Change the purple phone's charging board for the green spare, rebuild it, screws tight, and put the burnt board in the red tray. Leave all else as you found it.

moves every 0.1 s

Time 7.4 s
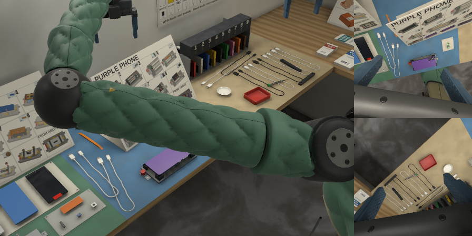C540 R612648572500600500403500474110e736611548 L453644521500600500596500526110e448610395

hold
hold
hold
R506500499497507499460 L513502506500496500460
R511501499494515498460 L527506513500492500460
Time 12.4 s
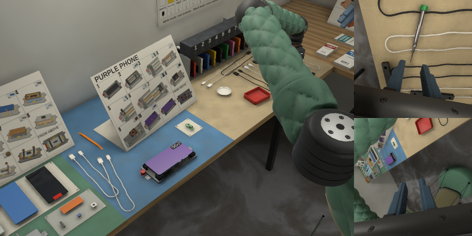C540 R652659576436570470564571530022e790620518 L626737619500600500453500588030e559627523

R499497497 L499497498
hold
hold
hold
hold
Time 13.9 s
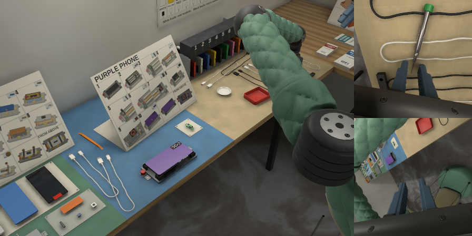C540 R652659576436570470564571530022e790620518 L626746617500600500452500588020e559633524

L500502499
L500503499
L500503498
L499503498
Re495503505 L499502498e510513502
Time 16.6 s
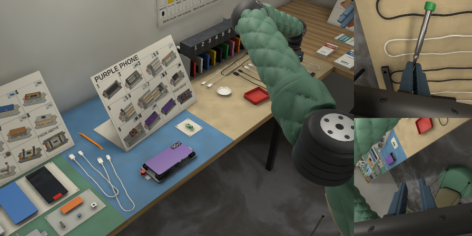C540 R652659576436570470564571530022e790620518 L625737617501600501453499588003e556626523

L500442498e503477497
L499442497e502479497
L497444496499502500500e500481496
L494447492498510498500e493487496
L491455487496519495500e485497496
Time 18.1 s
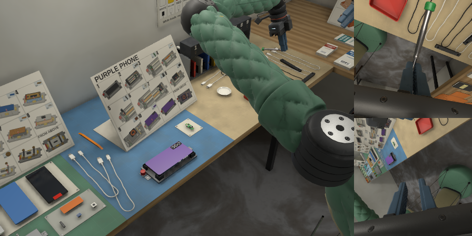C540 R652659576436570470564571530022e790620518 L611698596531593481562495578003e515622508

L486494480511528484500e472528487
L486494481514527484500e472526485
L486494481516526484500e472526483
L486494481517525485500e472529482
L485494481519525486500e473530480
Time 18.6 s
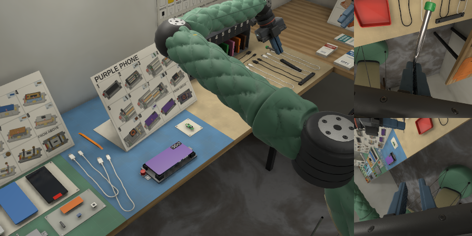C540 R652659576436570470564571530022e790621518 L604695587548586485584459535003e497634497

L485493481521524487500e473527479
L485496481523523488500
L485491482525522490500
L485494482526521492500
R497500498 L485493482527521493500e478521475
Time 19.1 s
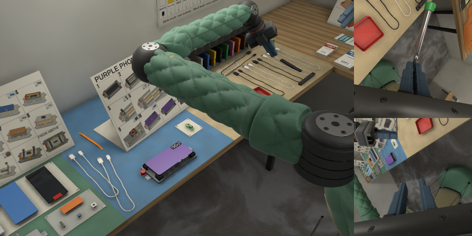C540 R652659576436570470564571530022e790620518 L596693578560580498578440479003e480645482

R485503498 L485494483527520495500e479518474
R471508498 L484495483529519498500e480516474
R457513497 L483494483530519500500e482515475
R450516497 L483495482529518502500e482515473
R447514497 L483493483529517504500e485509476
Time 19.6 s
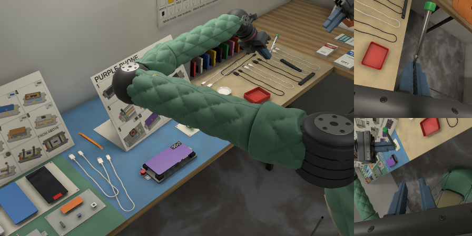C540 R636664575436570469564571530022e780619526 L588690570565575515559462429003e468652467

R447515497 L485496483528517507500
R449517496 L491501487525515507500
R451514497e455501528 L498505492520511506500
R458512497 L507513499511506504500
R468509498 L514517504
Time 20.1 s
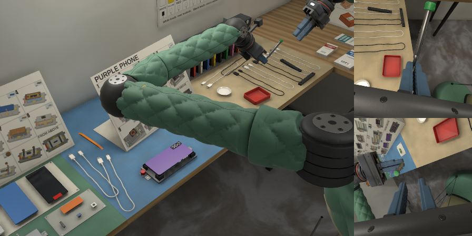C540 R611672574436571469564571530022e761619539 L585692565563572529543500410003e463654458

R483505498 L513512504501501500500
R495501499 L506503501
hold
hold
hold
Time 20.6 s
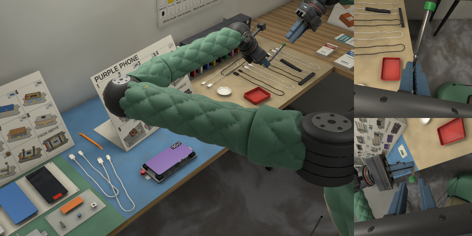C540 R606674574436570470564571530022e758619541 L588696566563572529542501409003e464656460

hold
hold
R501499500 L501499500
hold
hold
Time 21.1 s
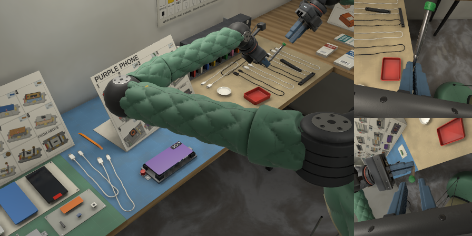C540 R606674575436570470564571530022e758619541 L588696567563572529542500409003e465656460

hold
R492506495501500499500
R483514492501500497500
R476523489
R474527488501500499500
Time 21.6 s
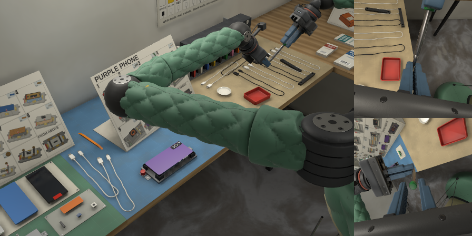C540 R602678573438572470565569531022e752619544 L588696567563572529542500409003e465656460

R475528487 L500499499
R479524488e474511512
R485516490e480508509
R491509493
R494507495
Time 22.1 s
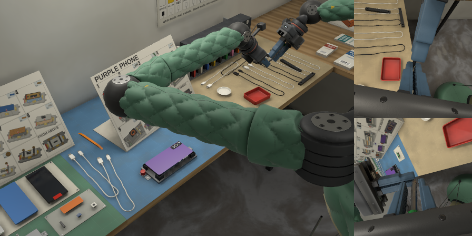C540 R591691568438573471565569531022e744622548 L588696567563572529542500409003e465656460

R496505497
R498503498
hold
hold
R501499498
R501499498500500500478
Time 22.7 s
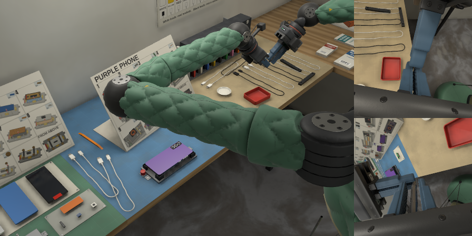C540 R589693567438573471565569531022e743623548 L588696567563572529542500409003e465656460

hold
hold
hold
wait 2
L502498500500500500518
hold
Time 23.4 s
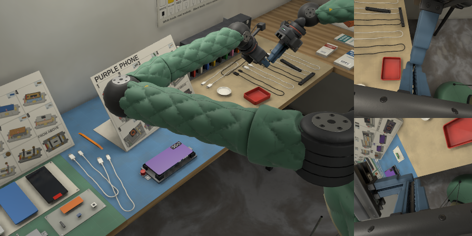C540 R590693567438573471566569531008e743622548 L587696567563572529542500409005e465656460

hold
hold
L498496497
L493490495
L490486494
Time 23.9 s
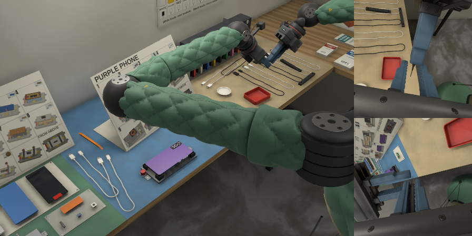C540 R589693567438572471565569531008e742623548 L586694566563572529542500409021e464656459

L490486494
L492489495
L497494497
hold
hold
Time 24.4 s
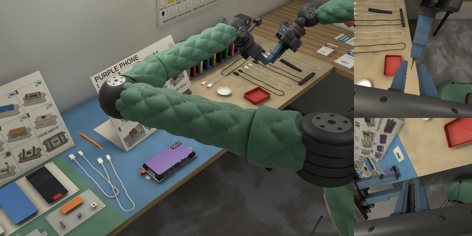C540 R589693567438573471566569531008e742623548 L583690564563572529542500409021e462654456

hold
hold
L502498498
hold
hold
hold
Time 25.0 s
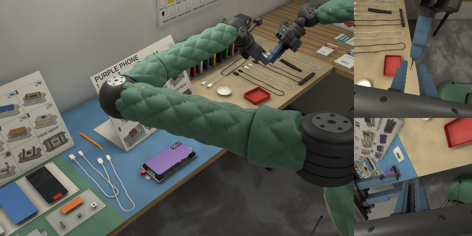C540 R589693567438573471565569531008e742623548 L583690564563572529542500409021e462654456

B500501504
B501503515
B502506530
B502508546
B502511559
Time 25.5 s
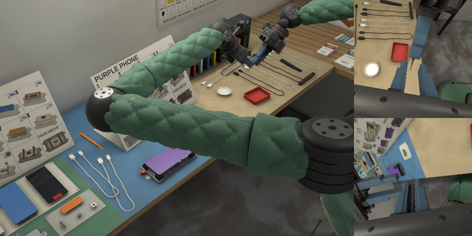C540 R569693561441572464562569538008e727623556 L563691558559573535551500414021e455654441

B503513567
B503514571
B503514571
B503513567
L503498499 B502511560
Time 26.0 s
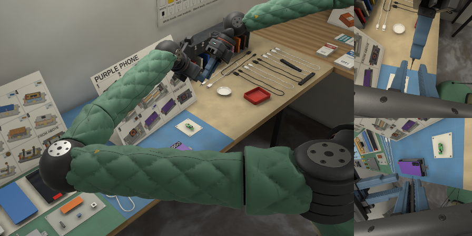C540 R522693536452573451551569552008e677623570 L517690532549572549570500429021e441654393

B502509547
B501506532
B501503515
hold
hold
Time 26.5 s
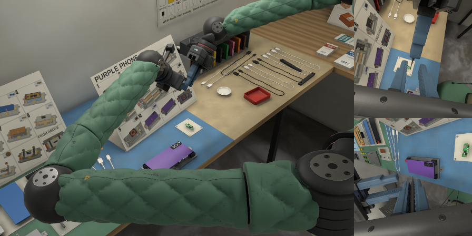C540 R509693527455572448547569555008e657623573 L505690522545572552576500434021e439654374

hold
hold
hold
hold
hold
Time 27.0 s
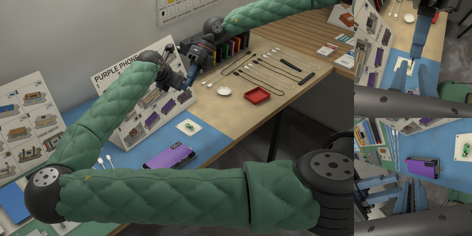C540 R509693527455573448547569555008e656623573 L505690522545572552576500434021e439654373

hold
R511500502500507496500 L501507496497500503504
R521501504499514492500 L499516491493501507500
R529501506499520489500 L498523486490502509500
R534503507500524486500 L497527483488502511500
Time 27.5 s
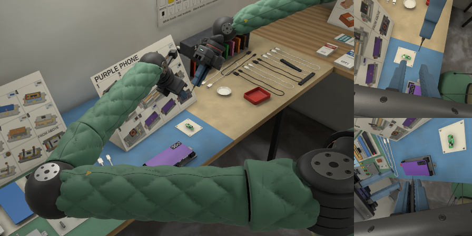C540 R518694529454577456565563542008e662615572 L504698518539581544574501433025e439653375

R536503508500525485500 L496529483488502512500e501494515
R537504509500526485500 L496530483487502513500e501494517
R537504509499526485500e508465489 L495530483487502512500e502495519
R537504508499526484500e512485495 L495529483487501512500
R538504507499526484500e518505501 L495529482487502513500
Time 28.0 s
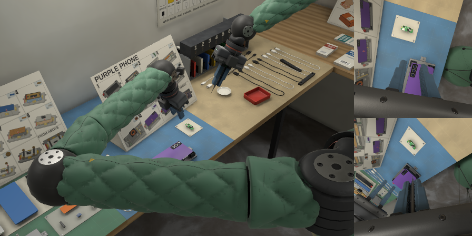C540 R535696533459588474589544508008e671595566 L501713510523594525572501431025e439649381

R538504507499525485500e520518505 L496528483487502512500
R538504508499526485500e517515504 L496528483487502512500
R536503507499525485500e514512503 L496526484488501512500
R530502505500520488500e509510502 L496521486490501510500
R523502503500515491500e506509502 L497516489492501507500
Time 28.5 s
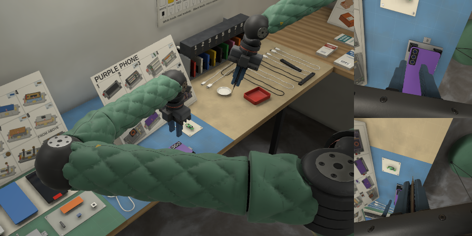C540 R554699537475596488591520465008e683600567 L499728502502600503570500428025e441648389

R512500501500509494500 L498508493
R504499499
hold
hold
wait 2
R500498497 L500498498
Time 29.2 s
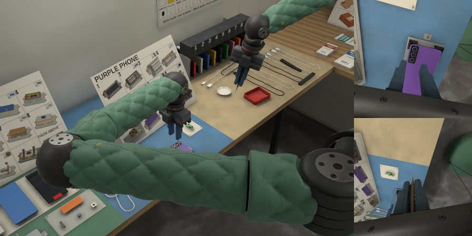C540 R556699537478597489590516460008e684600567 L498729501500600500569500428025e441648391

hold
L499499498
hold
hold
L500509499
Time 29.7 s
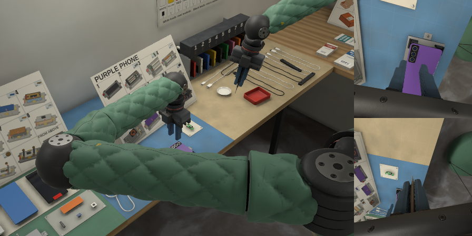C540 R556699537478597489590516460008e684600567 L498729500500600500569500428025e441648390

L500520499
L500524498
L500519499500501501500
L500514499
L501509499500500500500
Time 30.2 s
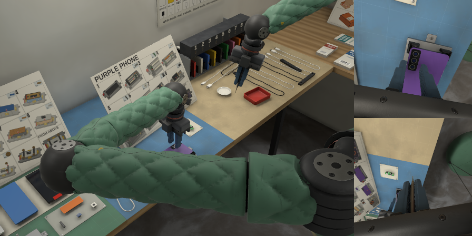C540 R556699537478597489590516460008e684600567 L498740500500600500569500428025e442653391

L500506499
L501505499
L500503499
hold
L500500499500500500497
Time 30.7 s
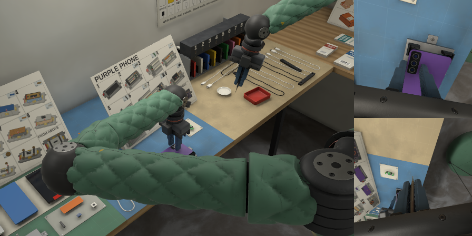C540 R556699537478597489590516460008e684600567 L498742500500600500569500428026e442655391

hold
hold
L500500499500500500497
hold
L500500499500500500497
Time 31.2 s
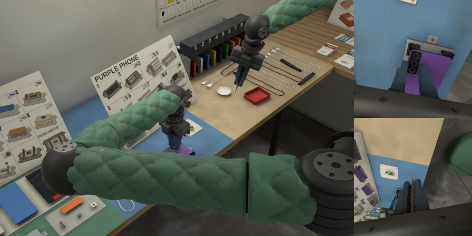C540 R556699537478597489590516460008e684600567 L498742500500600500569500428018e442655391

hold
L500500499500500501497
hold
L500500499500500500500
L500501499
L500502499
L500504499
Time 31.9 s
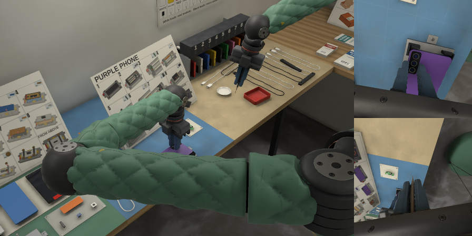C540 R556699537478597489590516460008e684600567 L498742500500600500569500428017e442655392

L500506499
L500508499
hold
hold
L500508499500500500491
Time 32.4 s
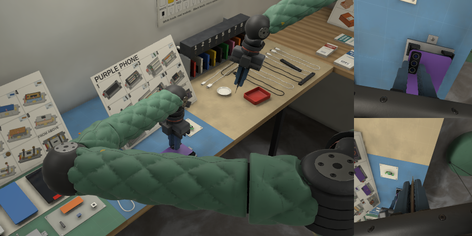C540 R556699537478597489590516460008e684600567 L498742500500600500569500428017e442655392

L500508499500500500491
L500508499500500500491
hold
L500505499
L500502499e501501504
L500499499e501498505
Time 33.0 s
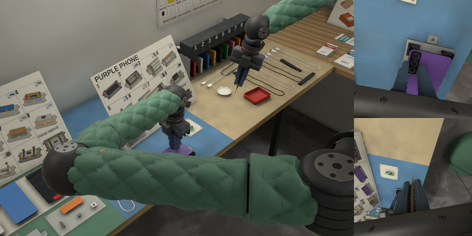C540 R556699537478597489590516460008e684600567 L498742500500600499569500428017e442655392

L500496499
L500493499
L500490499
L501486499
L501485498
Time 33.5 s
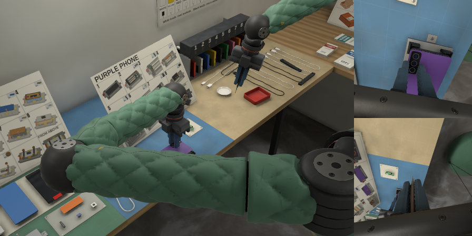C540 R556699537478597489590516460008e684600567 L497739500500600499569500428017e442653392

L501489499
hold
hold
hold
hold
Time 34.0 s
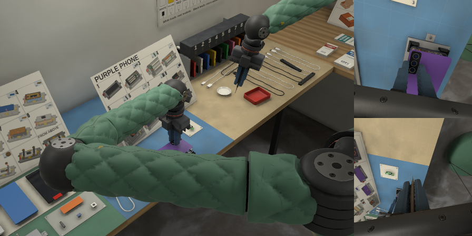C540 R556699537478597489590516460008e684600567 L498737500500600499569500428017e441652391

hold
L497499511
L493499525
L489499537
L487499542e511503537
L487500544e512502538
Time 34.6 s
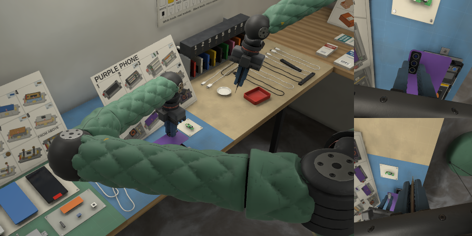C540 R556699537478597489590516460008e684600567 L493737514500600499569499428017e444652402

L489503539
L493513526
L496521512
L498522501
L499518499
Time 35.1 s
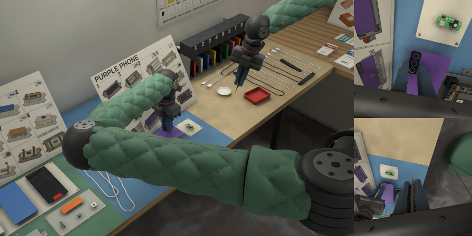C540 R556699537478597489590516460008e684600567 L490744526500600499569499428017e448657411

L501514498
L501509499
L500504499
hold
hold
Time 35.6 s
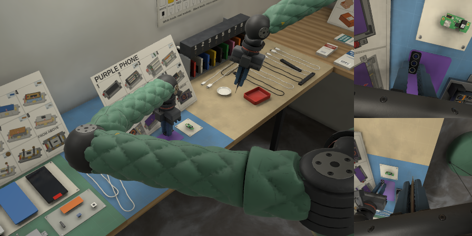C540 R556699537478597489590516460008e684600567 L490749526500600499569500428017e449659412

hold
hold
L500499499500500500510
L500499499501500500509
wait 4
L500497498
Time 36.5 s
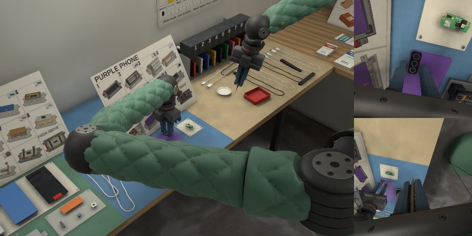C540 R556699537478597489590516460008e684600567 L490749526500600500569500428026e449659411

L500489498e502495507
L500478498500500500474
L497465493500499500500
R498499497 L493459483500496500500
R489500489501500499500 L485466469502486500500
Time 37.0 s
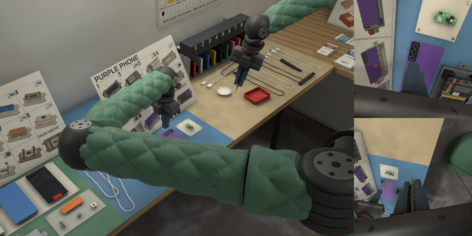C540 R556699537478597489590516460008e684600567 L489737523500600500571500429000e446653407

R478502479501501498500 L479478458503477500500e486492457
R467505469502501497500 L474488451503474500500e487496451
R461507465502501496500 L474489451503474500500e489496450
R459507463502501496500 L474489450502475500500e491497448
R460507464502502496500 L476489451502475499500e494498450
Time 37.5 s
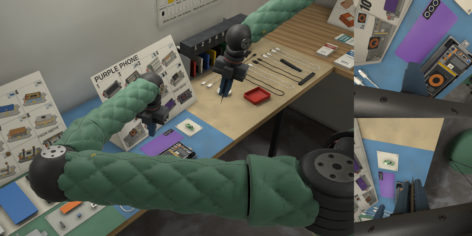C540 R541702524483598491590512459008e657595566 L478729503498600505592503462000e439648379

R461506464502502497500 L477489451502476499500e496498448
R461506464502502497500 L477489451503475500500
R461506463502501496500e432503483 L476489450503475501500
R461506464502501496500e434504480 L476490451502476500500
R461506464501502497500e437506478 L476489452502476500500
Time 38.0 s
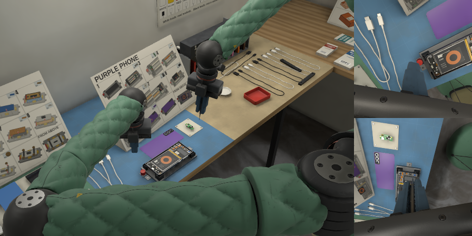C540 R518706504491599496590506456008e623592558 L463724475496599509599503509000e438646349

R461507465501502497500 L476489451502475500500
R462507465502501496500 L477489451503475500500
R462507465502501496500 L476489451503476500500
R462509465502502497500 L476489452502476500500
R463513466502502497500 L477488453502476500500
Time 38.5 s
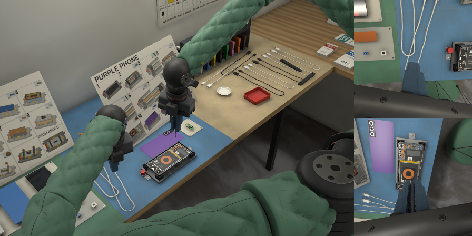C540 R497711486498600499589501454008e595595544 L450719450492599511586502551000e445645319

R468519471 L482490461502480500500e513495465
R472523475 L487493471501486500500
R480526482 L494495487500493500500
R485526487
R492520493500500500500
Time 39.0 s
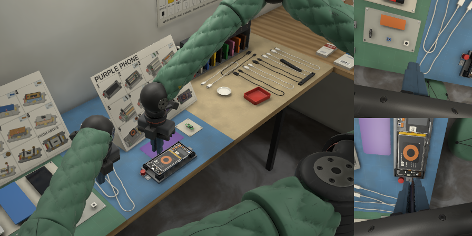C540 R484722475500600500588500453008e577606534 L443717437489599511572500569000e449643307

R497513496
R500509498 L502498499
R502508498
R502504499e493508496
hold
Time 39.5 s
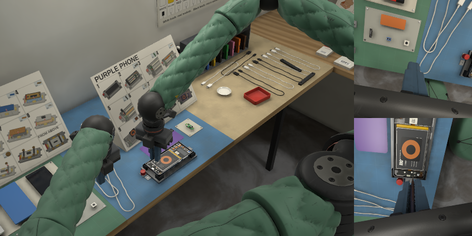C540 R482730473500600500588500453008e574609532 L443717437489599511573500569000e450643306

hold
hold
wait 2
R502498500
R503498501 L503498500
hold
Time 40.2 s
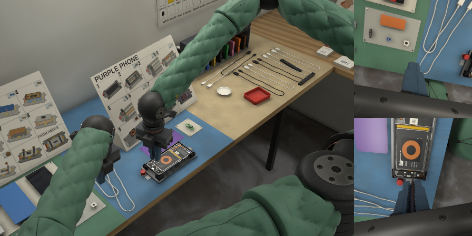C540 R482730473500600500588500453008e574609532 L443717438489599511573500569000e449643307

L502498500
hold
hold
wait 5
R501504500
R501509501
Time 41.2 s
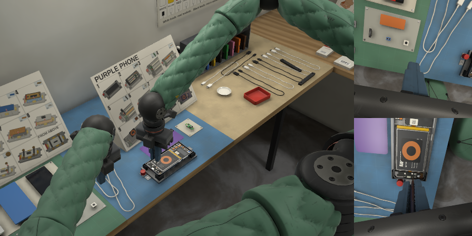C540 R482731473500600500588500453008e574609532 L444717438489599511573500569000e449643307

R502509501
R502505501
hold
hold
hold
R501500500500493500500
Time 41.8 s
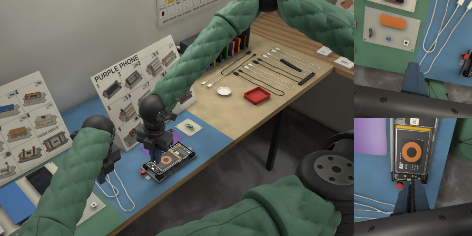C540 R482733474500600500588500453008e573611532 L444717437489599511573500569000e449643307

R501500500500484500500
R501500500500473500500
R502500499500465501500
R502499499500462501500
R502499499500462500500
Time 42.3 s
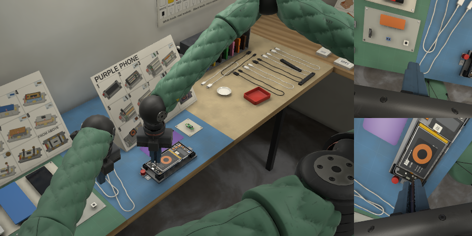C540 R482733474500600500600500499008e574614535 L444717438489599511573500569000e449643307

R502499500500461500500
R502499500500463500500
R502499500499477500500
R501499499500491500500
hold
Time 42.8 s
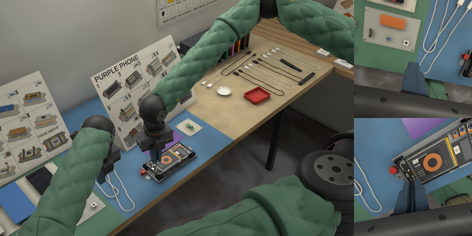C540 R482733474500600500589500546008e576618537 L444717438489599511573500569000e449643307

hold
R502500500499492501500
R502501500499482501500e497509499
R502502500500466500500
R502502500500453500500
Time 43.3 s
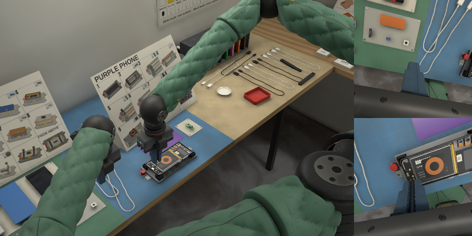C540 R482733474500600500574500567008e576618537 L444717438489599511573500569000e449643307

R502502500500445500500
R502502500500444500500
R502502500500443500500
R501502501499443500500e499516502
R501502501499443500500
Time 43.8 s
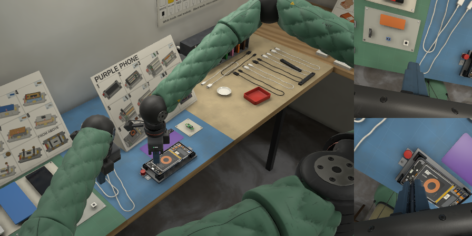C540 R483733474500600500483500599008e577623539 L444717438489599511573500569000e449643307

R501502500500444500500
R501502500500443501500
R501502500500444500500
R501502500500444500500e497514499
R501502500500443500500
